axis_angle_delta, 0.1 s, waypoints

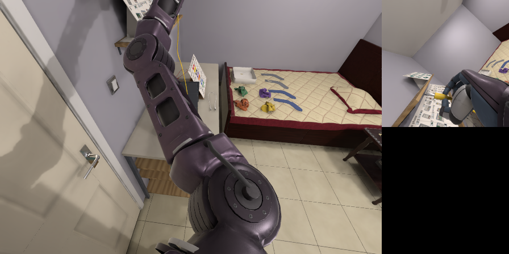R 464 -716 1680, 93 -35 5, -35 -94 0, 1, tips 10 28 91, 16 44 91, 6 38 52, -8 37 47, -18 35 43. Base. Head -65 44. Camera 86 -78 1647, 30 -64 -70, -91 -42 0

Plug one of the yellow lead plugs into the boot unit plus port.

position: 0.1 0.0 0.0; rotation: 0.60 0.73 0.33 0.7; gripper: 0.0; thumb: 0.3 0.9 -0.3; index: 0.2 -0.8 -0.6; ring: 0.0 -0.1 0.0; little: 0.1 -0.1 0.1
base: 0.0 0.0 0.0
head: 0.5 -0.2
